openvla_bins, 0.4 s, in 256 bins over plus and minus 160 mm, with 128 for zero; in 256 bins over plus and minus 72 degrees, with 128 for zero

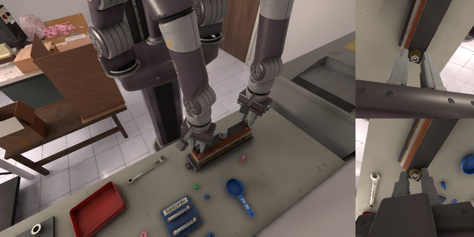R 71 97 561, 8 64 76, 91 27 -33, 24. L 270 4 617, 10 64 76, -63 -55 55, 24. Base. Camera 1436, -9 -65 -76

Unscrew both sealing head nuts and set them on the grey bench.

128 128 127 136 185 195 65 128 128 128 136 185 196 65 128 128 128
